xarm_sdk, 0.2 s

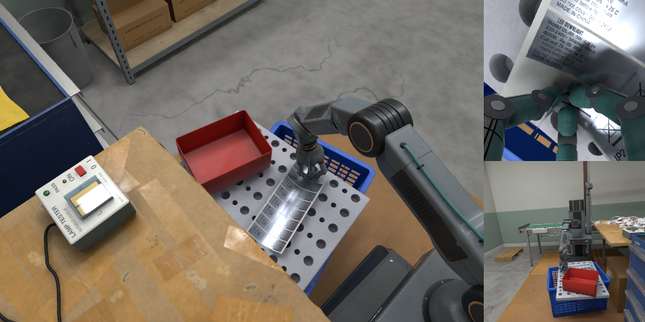R 572 -157 409, -30 -7 -95, 93 21 -31, 10, tips 0 -11 146, 11 8 146, -10 9 146. Camera 313 415 1470, 38 -34 -86, -68 -73 0
arm.set_servo_cartesian([571.9, -156.7, 408.6, -161.8, 0.2, 102.7])
arm.set_gripper_position(57)
arm.move_thumb(0.0, -11.2, 145.8)
arm.move_index(10.8, 7.6, 145.8)
arm.move_middle(-10.2, 9.4, 145.8)

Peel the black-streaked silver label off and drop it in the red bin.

arm.set_servo_cartesian([570.6, -156.6, 403.7, -161.6, 0.1, 102.8])
arm.set_gripper_position(90)
arm.move_thumb(0.0, -24.2, 144.8)
arm.move_index(9.1, 6.7, 146.1)
arm.move_middle(-7.2, 8.4, 144.8)
